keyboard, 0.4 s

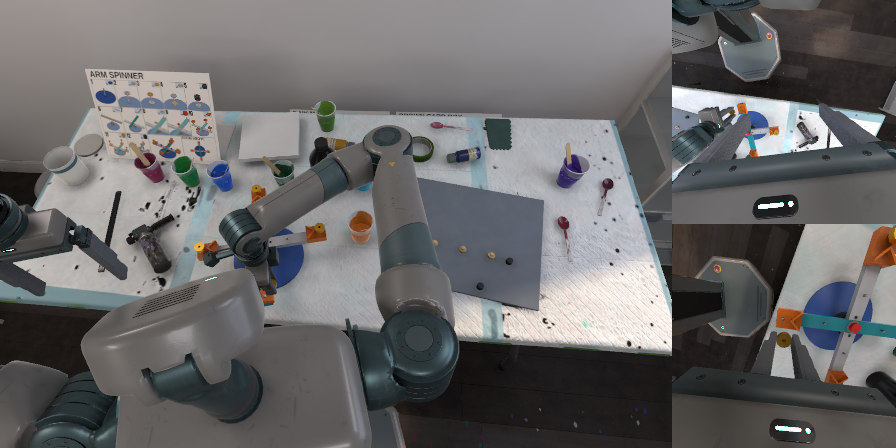R -226 935 394, 0 100 0, -14 0 99, 27. L -474 614 277, 0 100 0, -98 0 -18, 128. Base. Camera 1098, -6 86 51, 100 7 0

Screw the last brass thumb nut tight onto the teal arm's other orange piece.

R> a11 f10 s4 x27
